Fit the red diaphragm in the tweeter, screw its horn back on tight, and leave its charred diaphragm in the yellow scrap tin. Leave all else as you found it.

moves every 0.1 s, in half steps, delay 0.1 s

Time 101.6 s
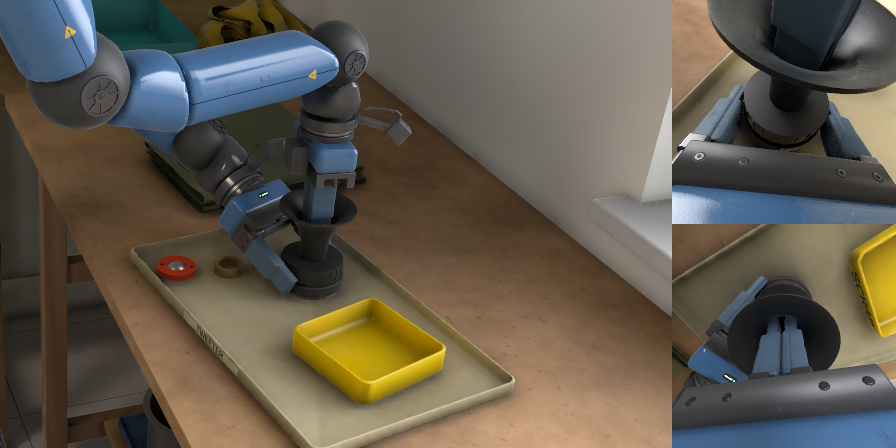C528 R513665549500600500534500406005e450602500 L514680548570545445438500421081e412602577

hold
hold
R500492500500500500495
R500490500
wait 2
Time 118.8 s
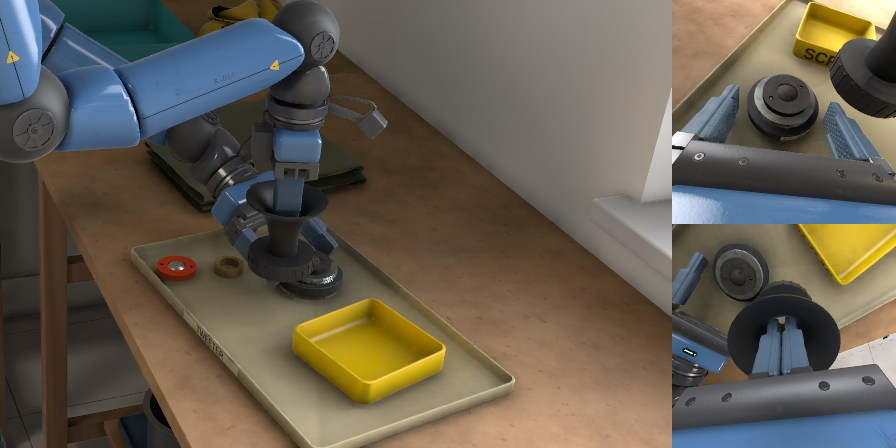C528 R502655531500600500512500401006e436608487 L511678551570545445438499421094e405604577

R481546468500512500500 L457466553
R492552484498506500500 L462466567
R498548496 L470468583
R500538500500500500500 L478470595
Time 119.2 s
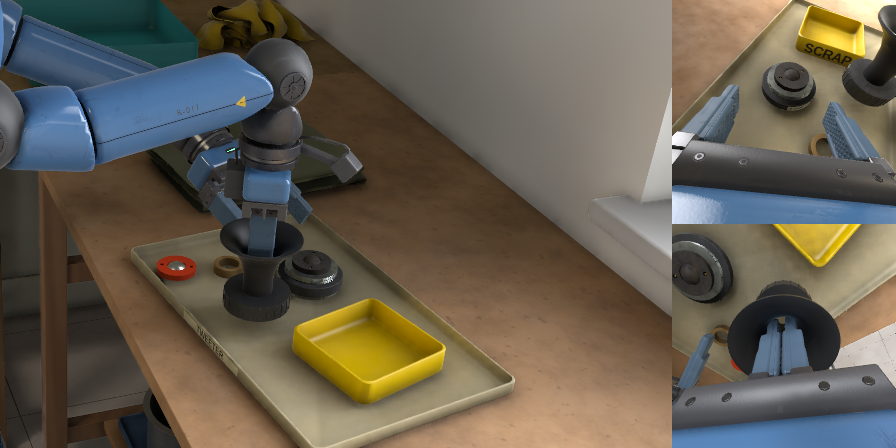C528 R497665523500600500502500400006e429609482 L501670563570545445438499421094e390608578

R500522500 L486474590
R500510500 L490478580
L494484560
L497490538
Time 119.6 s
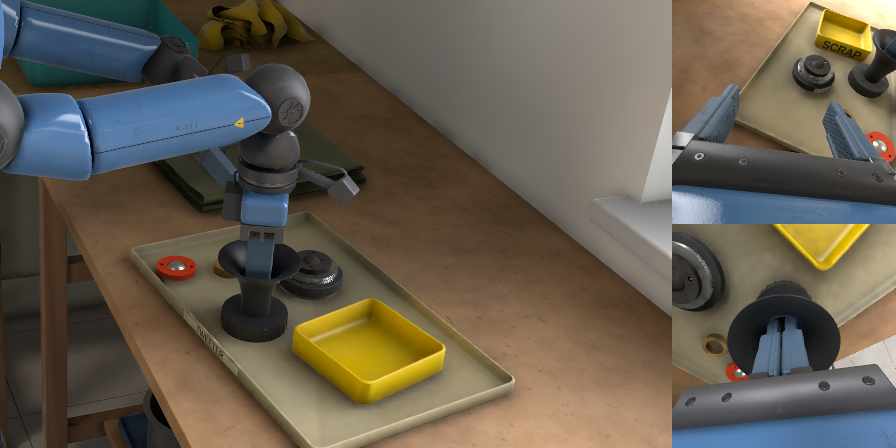C528 R497670523500600500502500400006e429609482 L497664582570545445438499421094e389608582

L500496518
hold
hold
hold
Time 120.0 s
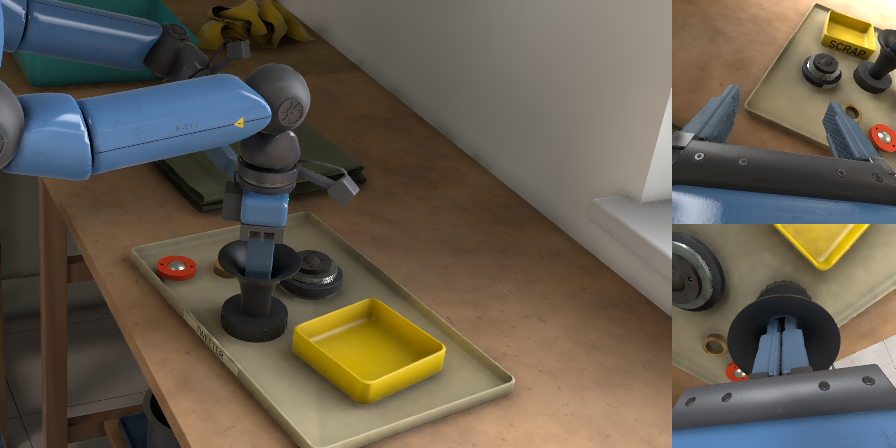C528 R497670523500600500502500400006e429609482 L497663587570545445438499421094e391608584

hold
R500502500500500500494
hold
hold
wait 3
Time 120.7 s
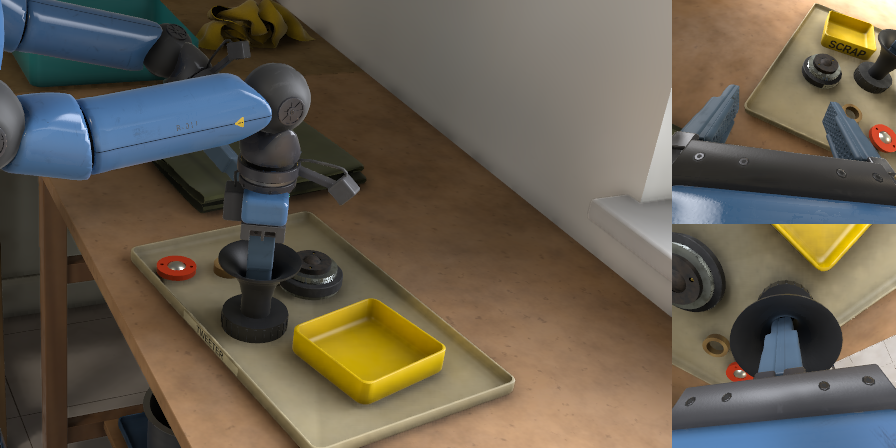C528 R497670523500600500502500400000e429609482 L497663587570545445438499421094e390608584

hold
R498500500
R498496500
R498484500
R500466500
R504454506
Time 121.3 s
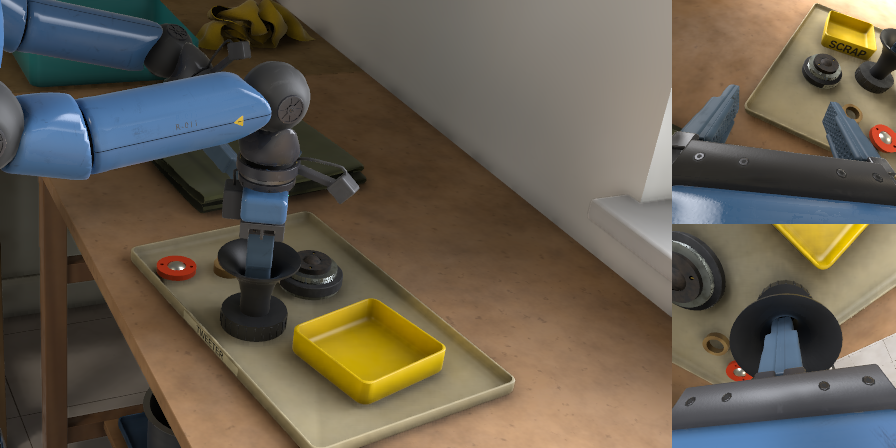C528 R497669523500600500502500400000e428609482 L497663587570545445438499421094e390608584

R508448514500498500540
R517452530500494500540
R529464547500492500540
R542480567500490500540
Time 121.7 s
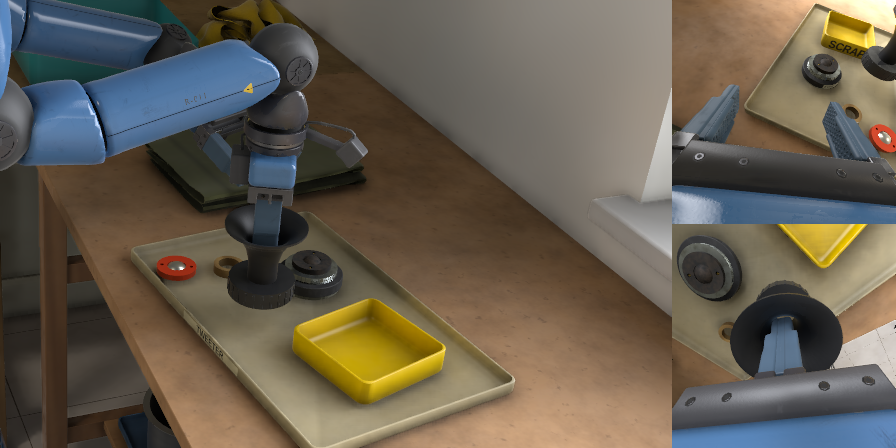C528 R499659527500600500504500400000e432609484 L497663587570545445438499421094e390608584

R550494581500486500540
R548508577500486500540
R538522563500490500540
R525534541500492500540
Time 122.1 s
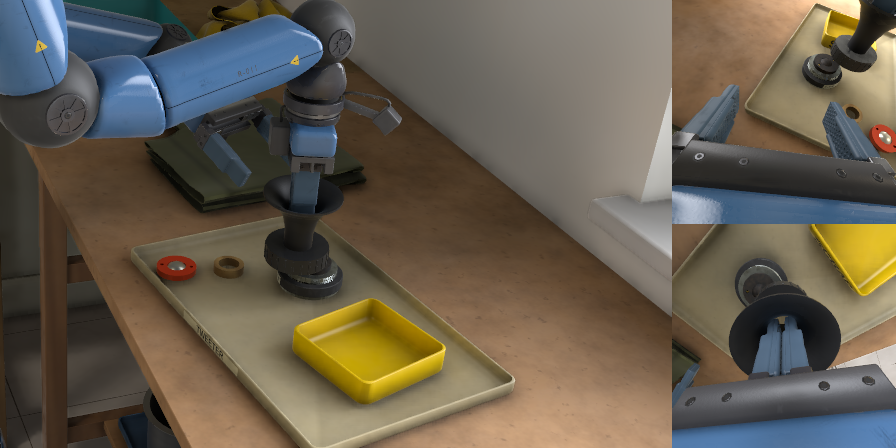C528 R509657543500600500514500401006e445605495 L497663587570545445438499421094e390608584

R513540522502496498540
R504538508502498498540
R500530502502500500540
R498526500502500500540
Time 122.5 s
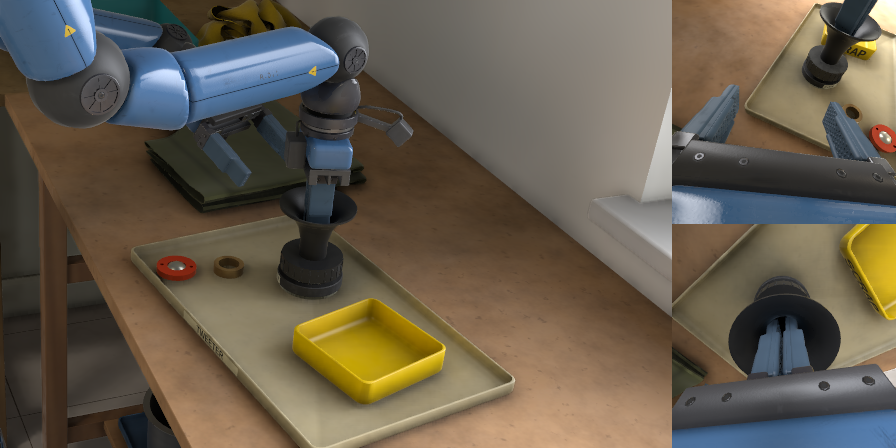C528 R513664549501600499517499402007e450602500 L497663587570545445438499421094e391608584

R498526498504500502540
R498526496504500502540
R498526496502500502540
R498526496502500502540
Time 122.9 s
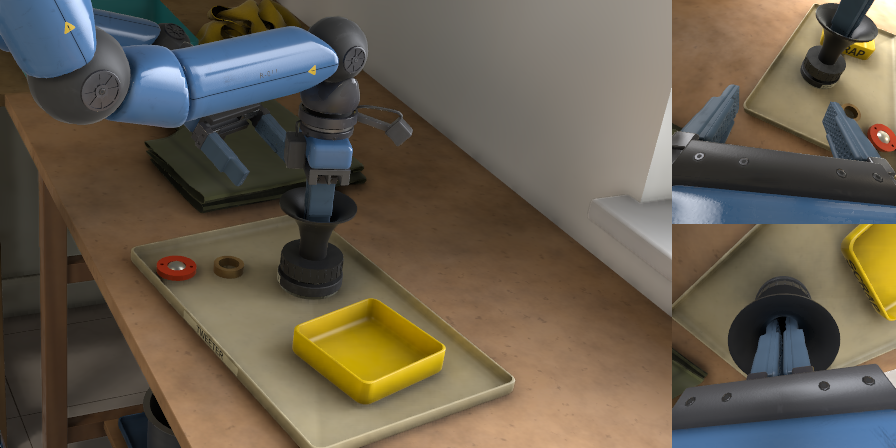C528 R513664549501600499518499402008e450602501 L496663587570545445438499421094e391608584

R498526496502500502540
R498526498502500502540
R498526498502500502540
R498526498502500502540
R498526496502500502540
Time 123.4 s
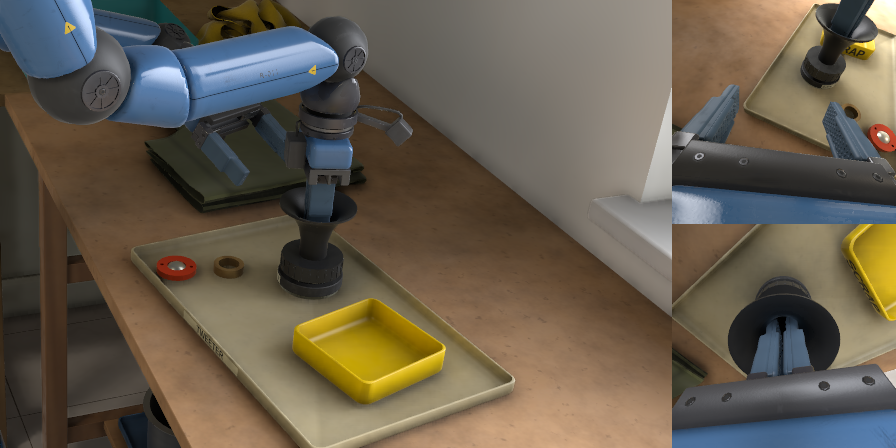C528 R513664549501600499518499402008e451602501 L496663587570545445438499421094e391608584

R498526496502500502540
R498526496502500502540
R498526498502500502540
R498526498502500502540
R498526498502500502540
R498526498502500502540
R498526496502500502540
R498526496502500502540
R498526496502500502540
R498526498502500502540
R498526498502500502540
R498526498502500502540
R498526496502500502540
